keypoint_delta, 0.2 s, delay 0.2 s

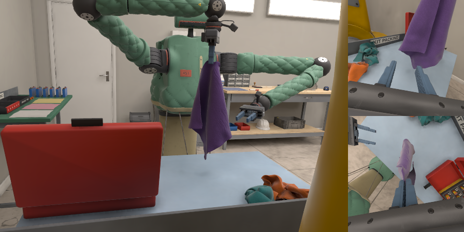R 155 15 1106, 0 100 0, -26 0 -97, 3. L 337 276 1194, -63 23 -74, -75 4 66, 44. Base. Camera 504, 1 22 97, 100 -4 0

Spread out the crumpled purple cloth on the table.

R501500501499499495501499503 L496502503502497496504497498 B500500500
